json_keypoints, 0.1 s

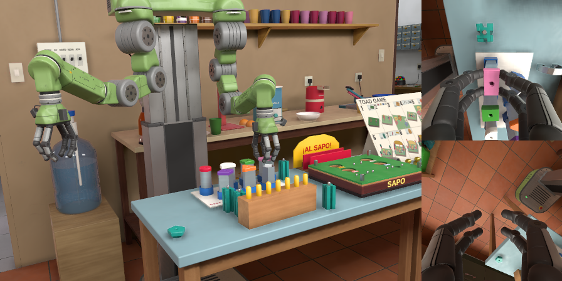R 307 -525 1002, 1 0 -100, -58 82 0, 34, tips 19 -25 146, 18 25 146, -18 25 146, -18 -25 146. L 370 161 898, 1 0 -100, 100 -5 2, 21, tips 18 18 145, 18 -19 145, -18 -19 145, -18 18 145. Base. Camera 1460 -588 1236, -88 43 -20, 45 89 -5
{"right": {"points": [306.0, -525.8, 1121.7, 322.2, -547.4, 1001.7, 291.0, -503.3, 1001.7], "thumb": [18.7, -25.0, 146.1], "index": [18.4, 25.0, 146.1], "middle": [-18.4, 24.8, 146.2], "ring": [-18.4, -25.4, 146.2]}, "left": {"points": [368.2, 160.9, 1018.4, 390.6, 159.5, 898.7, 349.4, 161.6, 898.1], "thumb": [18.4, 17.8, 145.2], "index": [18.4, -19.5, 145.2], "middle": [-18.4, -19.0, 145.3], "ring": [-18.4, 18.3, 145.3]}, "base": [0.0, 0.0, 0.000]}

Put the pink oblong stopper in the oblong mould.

{"right": {"points": [308.1, -525.6, 1121.5, 323.9, -547.2, 1001.5, 292.7, -503.1, 1001.6], "thumb": [18.7, -25.1, 146.1], "index": [18.4, 25.1, 146.0], "middle": [-18.4, 24.6, 146.1], "ring": [-18.4, -25.5, 146.1]}, "left": {"points": [368.3, 160.8, 1014.0, 382.5, 159.8, 894.0, 354.8, 161.1, 894.0], "thumb": [18.4, 15.9, 144.7], "index": [18.4, -15.0, 144.7], "middle": [-18.4, -15.1, 144.8], "ring": [-18.4, 14.3, 144.8]}, "base": [-0.1, -0.2, 0.000]}
